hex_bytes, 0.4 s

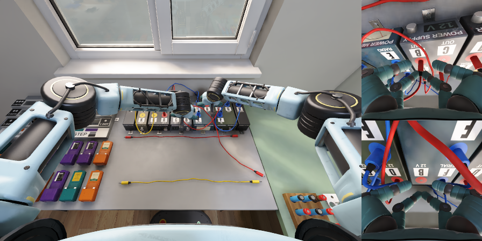R 143 542 523, 1 87 50, -100 2 0, 32, tips 19 -24 109, 19 24 109, -19 5 130, -19 -6 130. L 24 549 452, 10 87 49, -98 2 18, 32, tips 19 24 109, 19 -24 109, -19 -11 131, -19 7 130. Base. Head 0 53. Camera 636, 0 80 60, 100 0 0

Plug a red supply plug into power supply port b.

7FE7FE802800800800B748008008008008008008008008008008008007F97FC7F2800800800B6980080080080080080080080080080075F79C800800800800800
